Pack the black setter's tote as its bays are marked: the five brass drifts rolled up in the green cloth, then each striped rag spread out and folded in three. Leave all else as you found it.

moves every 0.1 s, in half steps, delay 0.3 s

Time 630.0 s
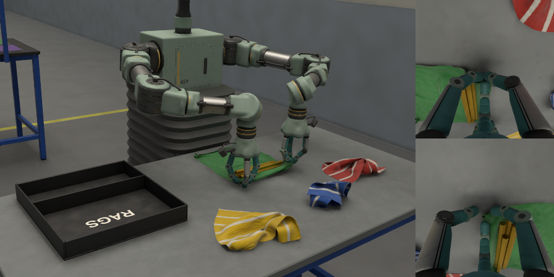C520 R533664597501600500490500599025t500480646i518510646m482511646e462596593 L576657630500600500591500460001t500506647i505492647m491495641e601592695

Rt500504500i497498500m504498500
Rt500505500i496498500m504498500
Rt500505500
Ri497498500m499501500
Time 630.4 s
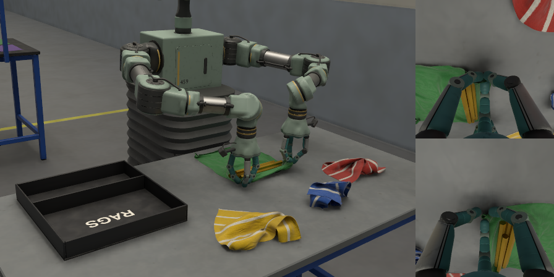C520 R533663597501600500490500599016t500486646i514508646m485508646e462596593 L576657630500600500591500460001t500506647i505492647m491495641e601592695

Rt500505500i497498500
Rt500505500i497498500
Ri497498501
R496506502t500505500i497498501m499500501
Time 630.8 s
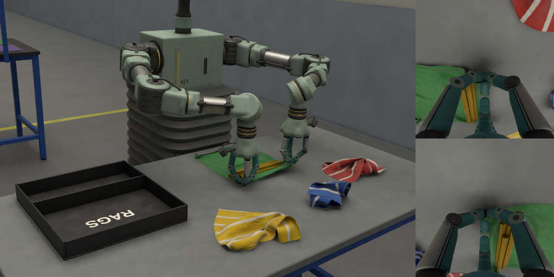C520 R533664597501600500490500599009t500491646i510506646m486508646e462596593 L576657630499600500591500460001t500506647i505492647m491495641e601592695

Rt500506499i501499500
Rt500505499
R496506502t500510495i489492494m511494495
Rt500518488i477485484m522487486
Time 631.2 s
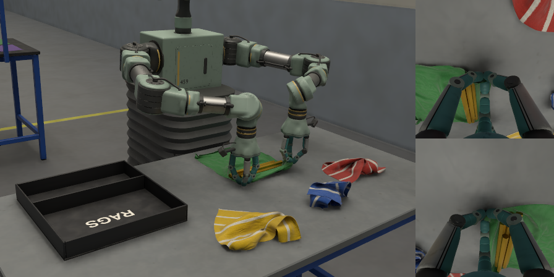C520 R533663597501600500490500599008t500493648i509506647m484509647e462596593 L576657630500600500591500460001t500506647i505492647m491495641e601592695

Rt500526481i468480473m530483477
Rm525487481
R498506503t500524483m521489484
hold
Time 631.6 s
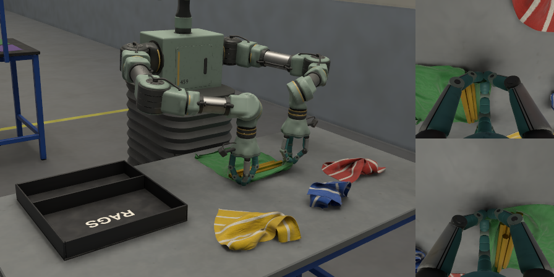C520 R533663597501600500490500599000t500496647i508508646m493503642e462596593 L576657630500600500591500460001t500506647i505492647m491495641e601592695

hold
hold
hold
Ri470479475
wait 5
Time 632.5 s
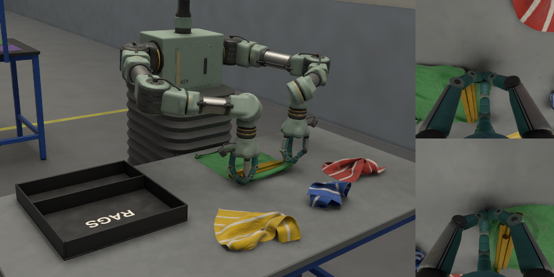C520 R532664597501600500490500599000t500497646i508508646m493503642e462596593 L576657630500600500591500460001t500506647i505492647m491495641e601592695

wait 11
R498504503
R498502503
R496498502 L498496503
R496494502 L497494505
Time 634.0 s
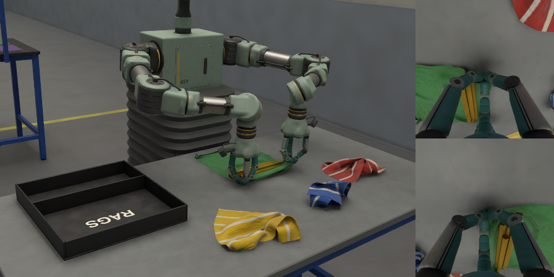C520 R533664597501600500490500599000t500497646i508508646m493503642e462596593 L576657630500600500591500460001t500506647i505492647m491495641e601592695

R495488504 L498492506
R495480504i470479474 L498492506
R493476503 L497492505
R494474501500498500500 L497492505
R494476501 L497492505
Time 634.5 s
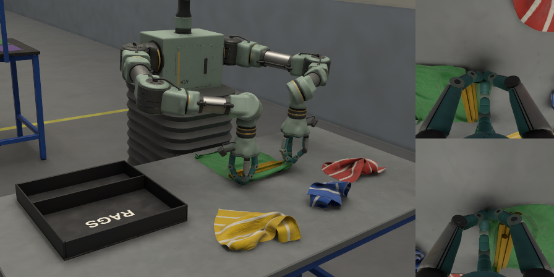C520 R532663597500600500490500599000t500497646i508508646m493503642e462596593 L576657630500600500591500460001t500506647i505492647m491495641e602592696

R496476502 L497492505
R496478502 L497492505
R496480502499500502500 L497492505
R496484502
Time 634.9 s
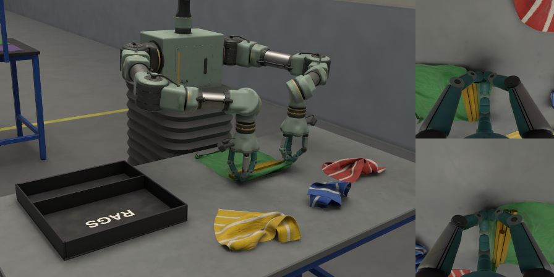C520 R532659597501600500489500599000t500497646i508509647m493503642e461594592 L575656631500600500591500460001t500506647i505492647m491495641e602591696

hold
L499496504
hold
R499496502
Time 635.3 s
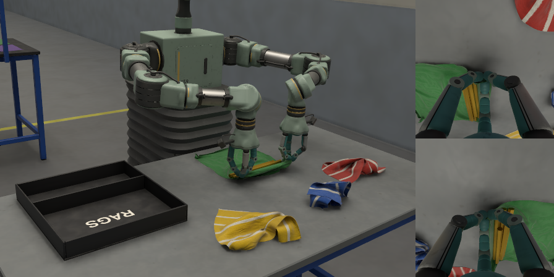C520 R531657597500600500489500599000t500497646i508509647m493503642e461592592 L575655631500600500591500460001t500506647i505492647m491495641e602591696

hold
hold
hold
hold
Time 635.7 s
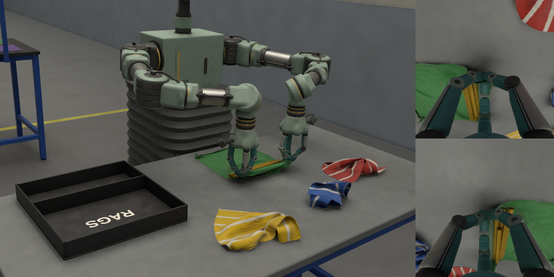C520 R531657597500600500489500599000t500497646i508509647m493503642e461591592 L575655631500600500591500460001t500506647i505492647m491495641e602591696

hold
hold
hold
hold
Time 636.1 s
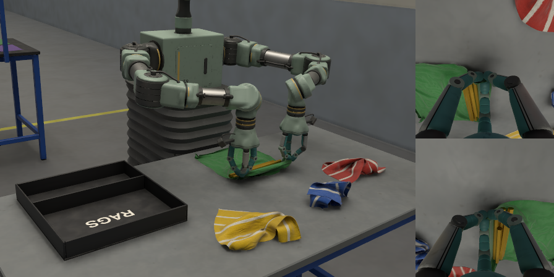C520 R531656597500600500489500599000t500497646i508509647m493503642e461591592 L575655631500600500591500460001t500506647i505492647m491495641e602591696

hold
hold
hold
hold
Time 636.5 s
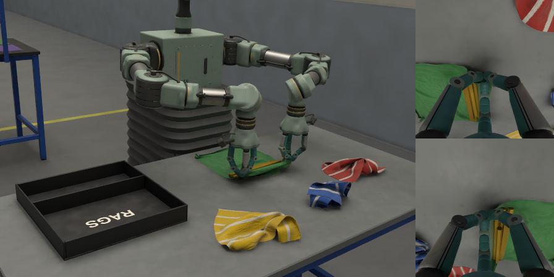C520 R531656597500600500489500599000t500497646i508509647m493503642e461591592 L575655631500600500591500460001t500506647i505492647m491495641e602591696

hold
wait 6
R498496503
R497494505 L498496503
R495492508 L496494507501500498500
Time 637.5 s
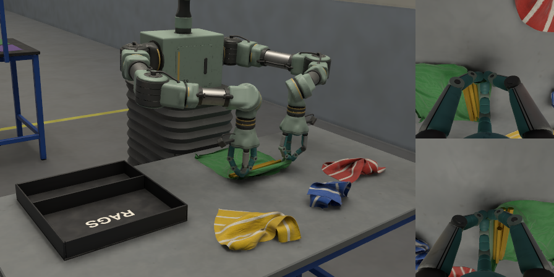C520 R531656597500600500489500599000t500497646i508509647m493503642e461591592 L575655631499600500591500460001t500506647i505492647m491495641e602591696

R492490509 L493494510
R490490512 L492492512
R489488514 L489492514
R488488518 L489492514498498499500
R488488518 L490492515
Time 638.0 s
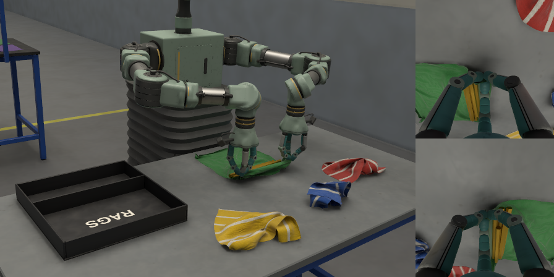C520 R531656598500600500489500599000t500497646i507509646m493502642e461591592 L574655632500600500592500460001t500506647i505492647m491495641e602590696

R488490518 L489492517
R486492517501500498500 L488494518500500500500
R486494517 L485496519
R485496519 L485496519
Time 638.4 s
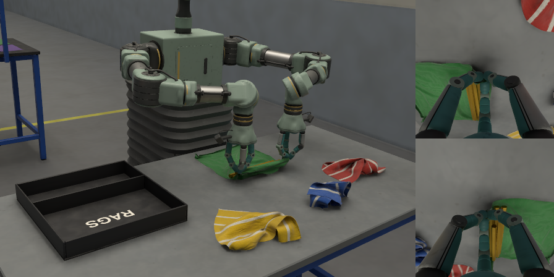C520 R529654600500600500489500599000t500497646i507509647m493502642e459590591 L573654633501600500592499460001t500506647i505492647m491495641e603590697

R485498519 L485498519
R485498519 L487498520
R485500519 L488500518
R488502518 L488502518
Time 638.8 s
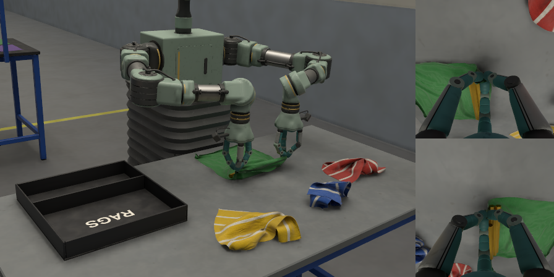C520 R527654603501600500489500599000t500497646i507509646m493502642e457590591 L571654636501600500592499460001t500506647i505492647m491495641e603590699

R489504517 L489504517
R490506515 L490506515
R491504511 L492504512
R493502507 L495502508
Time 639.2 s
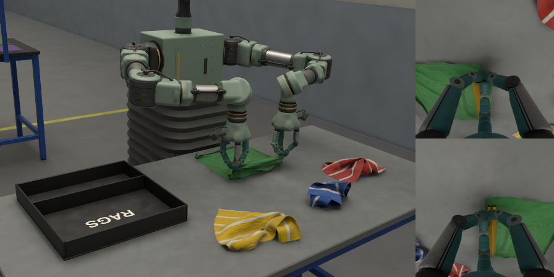C520 R525654606501600500489500599000t500497646i507509646m493502642e456591591 L569655639501600500592499460001t500506647i505492647m491495641e604591700

hold
hold
R498498503 L498498503
hold
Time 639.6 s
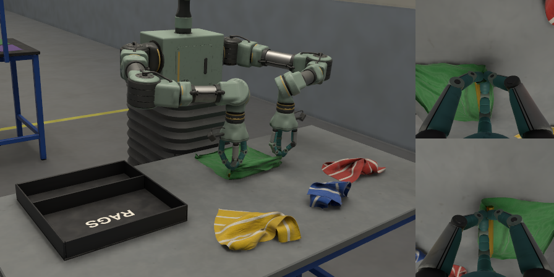C520 R524655607501600500489500599000t500497646i507509646m493502642e455592591 L568656640501600500592499460001t500506647i505492647m491495641e604592700

hold
hold
hold
hold
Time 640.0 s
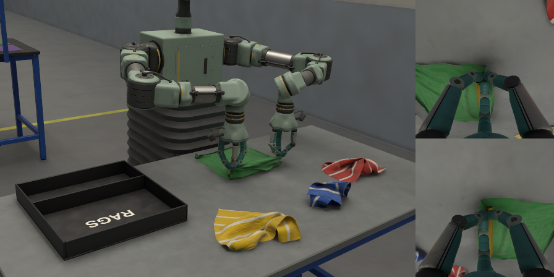C520 R524656607501600500489500599000t500497646i507509646m493502642e455592591 L568656641500600500592499460001t500506647i505492647m491495641e604592700

hold
hold
hold
hold
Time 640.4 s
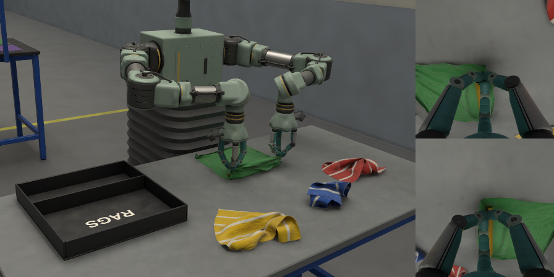C520 R524656607501600500489500599000t500497646i507509646m493502642e455592591 L568656641500600500592500460001t500506647i505492647m491495641e604592700

hold
hold
hold
hold
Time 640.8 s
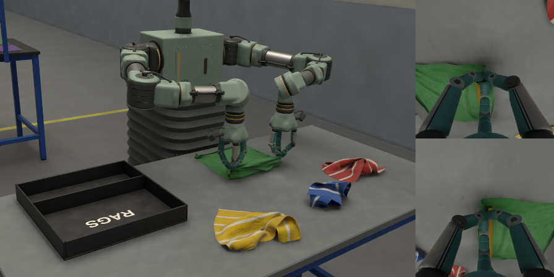C520 R524656607501600500489500599000t500497646i507509646m493502642e455592591 L568656641500600500592500460001t500506647i505492647m491495641e604592700

hold
hold
hold
hold
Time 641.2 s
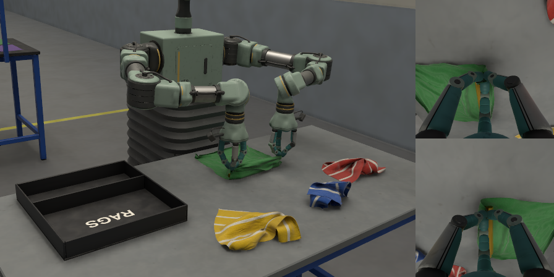C520 R524656607501600500489500599000t500497646i507509646m493502642e455592591 L568656641500600500592500460001t500506647i505492647m491495641e604592700

hold
hold
hold
hold
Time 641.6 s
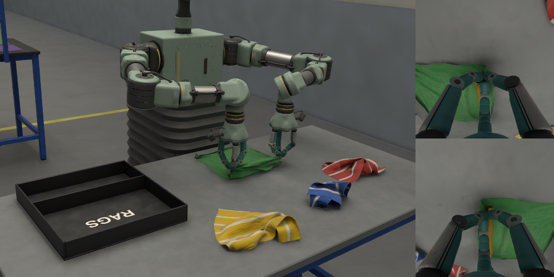C520 R524656607501600500489500599000t500497646i507509646m493502642e455592591 L568656641500600500592500460001t500506647i505492647m491495641e604592700

hold
hold
hold
hold
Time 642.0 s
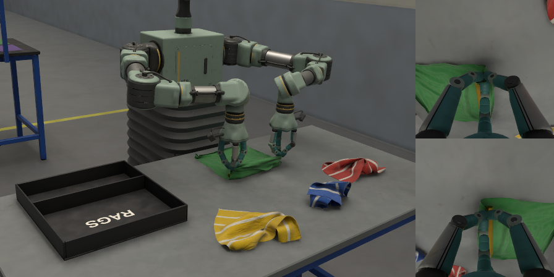C520 R524656607501600500489500599000t500497646i507509646m493502642e455592591 L568656641500600500592500460001t500506647i505492647m491495641e604592700

hold
hold
hold
hold
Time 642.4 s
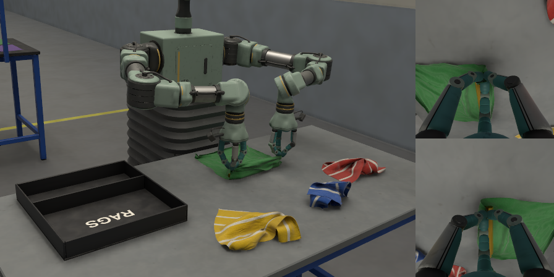C520 R524656607501600500489500599000t500497646i507509646m493502642e455592591 L568656641500600500592500460001t500506647i505492647m491495641e604592700

hold
hold
hold
hold
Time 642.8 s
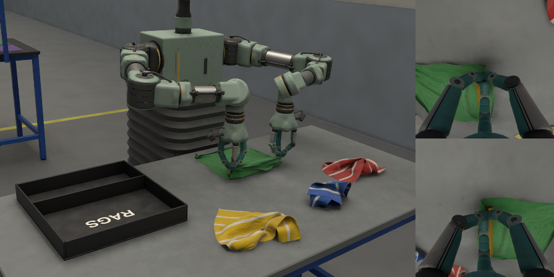C520 R524656607501600500489500599000t500497646i507509646m493502642e455592591 L568656641500600500592500460001t500506647i505492647m491495641e604592700

hold
hold
hold
hold
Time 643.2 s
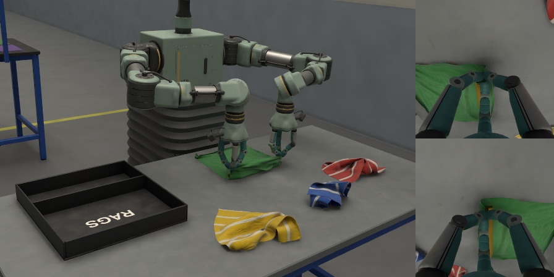C520 R524656607501600500489500599000t500497646i507509646m493502642e455592591 L568656641500600500592500460001t500506647i505492647m491495641e604592700

hold
hold
hold
hold
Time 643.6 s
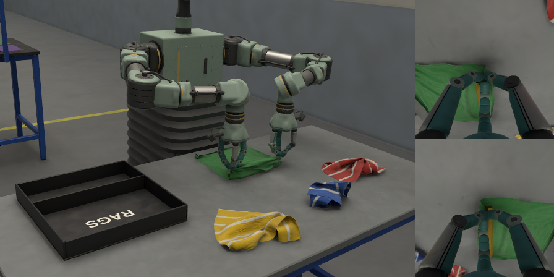C520 R524656607501600500489500599000t500497646i507509646m493502642e455592591 L568656641500600500592500460001t500506647i505492647m491495641e604592700

hold
hold
hold
hold
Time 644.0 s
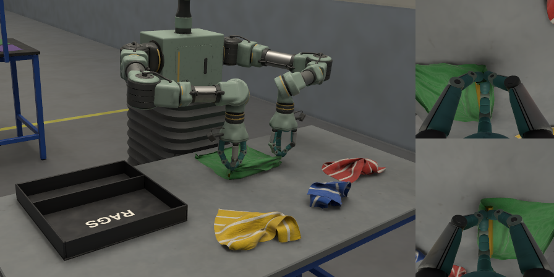C520 R524656607501600500489500599000t500497646i507509646m493502642e455592591 L568656641500600500592500460001t500506647i505492647m491495641e604592700

hold
hold
hold
hold
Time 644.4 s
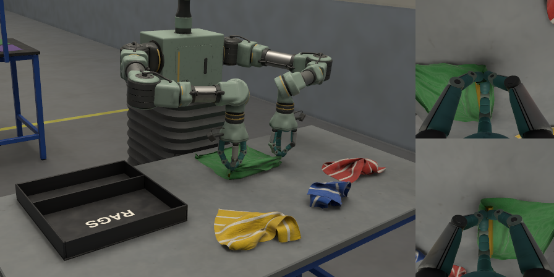C520 R524656607501600500489500599000t500497646i507509647m493502642e455592591 L568656641500600500592500460001t500506647i505492647m491495641e604592700

hold
hold
hold
hold
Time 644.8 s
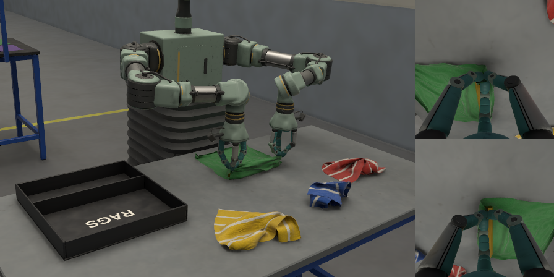C520 R524656607501600500489500599000t500497646i507509647m493502642e455592591 L568656641500600500592500460001t500506647i505492647m491495641e604592700

hold
R498498503 L498498503
R497498505 L497498505
R494498506 L495500508
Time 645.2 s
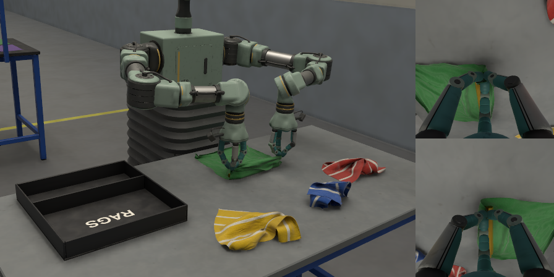C520 R524656607501600500489500599000t500497646i507509647m493502642e455592591 L568656641500600500592500460001t500506647i505492647m491495641e604592700

R492500509 L493500510
R491500511 L491500513
R489502514499500502500 L489500514
R489502514 L487502516
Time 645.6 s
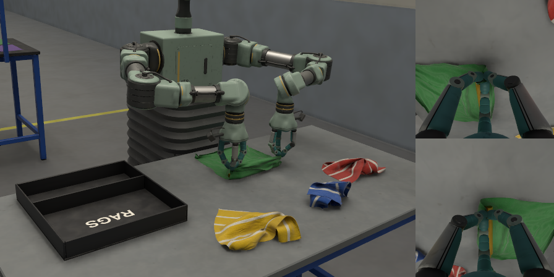C520 R524656608501600500489500599000t500497646i507509647m493502642e455592591 L567656641501600500592499460001t500506647i505492647m491495641e604592701

R486502515 L487504516502502501500
R487504513 L490506515
R488506511 L490508515
R491508511 L491508513500500500500
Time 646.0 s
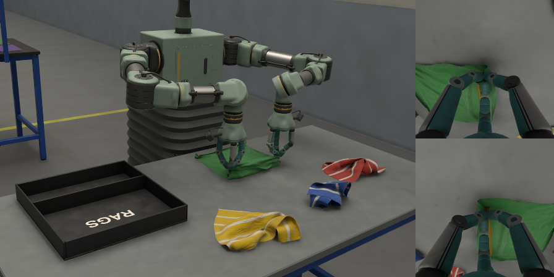C520 R522656610500600500489500599000t500497646i507509647m493502642e454593590 L566656643501600500592499460001t500506647i505492647m491495641e605593701

R492506509 L492506512
R493504507 L495504508
R494502506 L496504507
hold
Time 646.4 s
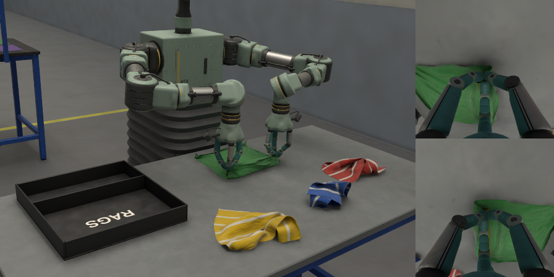C520 R521658611500600500489500599000t500497646i507509647m493502642e454593590 L564658645500600500591500459001t500506647i505492647m491495641e605594702

hold
hold
Lm519511487
hold
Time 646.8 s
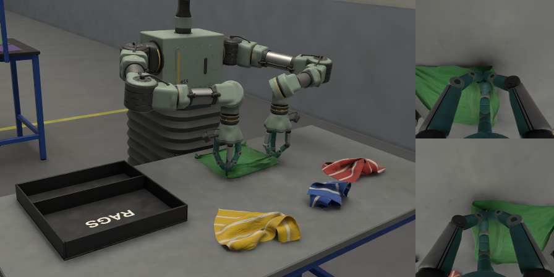C520 R520658612500600500489500599000t500497646i507509647m493502642e453594590 L564659646500600500591500460001t500506647i505492647m491495641e605594702

hold
hold
hold
L499498504
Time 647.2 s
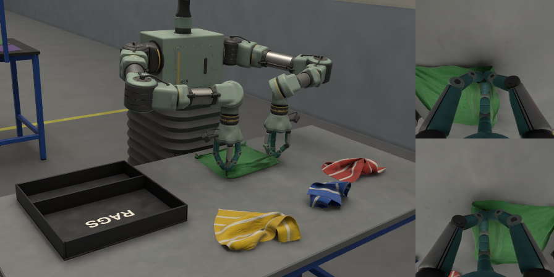C520 R520658612500600500489500599000t500497646i507509647m493502642e453594590 L564659646500600500591500460001t500506647i505492647m491495641e605594702

Rt500521485i473480477m520491487 Lt500477485i473520476m518510489
R496496502t500510492i484486488m512495495 L501496506t500488492i484514487m511506496
R494496501t500494499i500495498m499503503 L500496507t500503498i501504497m500500503
R492496502t500489501i506499500m495505505 L500496507t500508500i507500500m496497506
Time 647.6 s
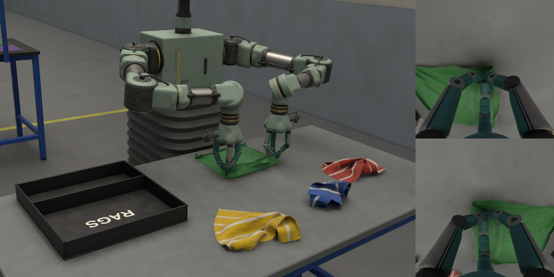C520 R520658612500600500489500599000t500497646i507509647m493502642e453594590 L564659646500600500591500460001t500506647i505492647m491495641e605594702

R492496502t500487500i509501500m492508504 L500496507t500511500i511498500m493494505
R493496503t500490501i509503501m492508503 L500496507t500511501i511496501m493494504
R495496504t500493500i507504501m493505501 L500494507t500508500i509496500m492494502
R493494503t500496500i505503500 L500494507i504497500m495497500
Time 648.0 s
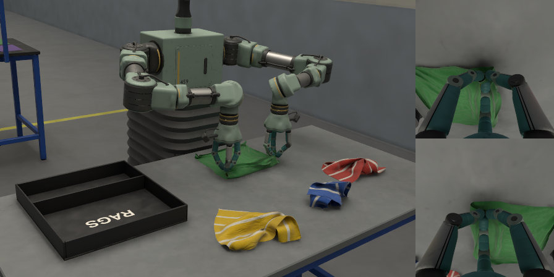C520 R519658612500600500489500599006t500489646i509506646m490505645e453594590 L564659647500600500592500460007t500512646i509494646m489494645e605594703

R490492505t500496500i504503500m496502500 L500492512t500503500i503498500
R482490505 L500490519
R475488505t500497500i502502500m497501500 L501486524t500502500i502498500m498499499
R470486506 L502484530i502499500
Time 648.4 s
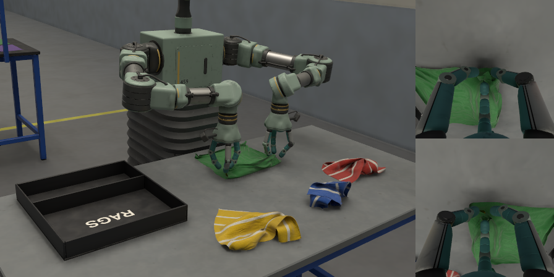C520 R518658612500600500489500599025t500480646i518510647m482511647e452594590 L564658648500600500592500460027t500521646i518490646m481489647e606594704

R468482508500496500500t500498500i502501500 L501480532500504500500t500502500i502499500
R470480509502490501500 L501478532500510500500t500501500
R472478510502484501500 L499476531500518500500
R474476511500480500500 L498476529500522500500
